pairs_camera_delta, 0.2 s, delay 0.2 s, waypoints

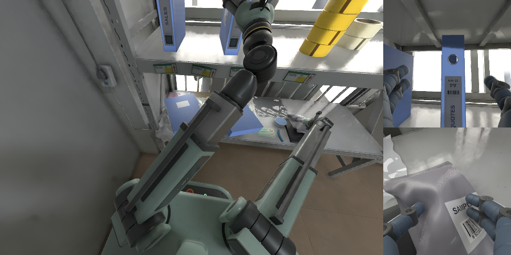R 797 -31 909, 39 -5 92, 84 43 -33, 61, tips 0 -42 145, 12 35 146, -12 37 147. L 152 -374 335, 1 -98 22, 100 2 4, 112, tips 0 65 146, 12 -64 147, -12 -64 147. Camera 741, 0 -62 -79

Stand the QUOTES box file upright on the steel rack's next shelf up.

R: position x=-1 y=+0 z=+0 rotation rx=+0.5 ry=-0.2 rz=-0.7 grip=-14 thumb thumb_x=+0 thumb_y=+8 thumb_z=+0 index index_x=+0 index_y=-8 index_z=+0 middle middle_x=+0 middle_y=-7 middle_z=+0 | L: position x=+0 y=+0 z=+0 rotation rx=-0.2 ry=-0.5 rz=+0.3 grip=-1 thumb thumb_x=+0 thumb_y=+0 thumb_z=+0 index index_x=+0 index_y=-1 index_z=+0 middle middle_x=+0 middle_y=+1 middle_z=-1
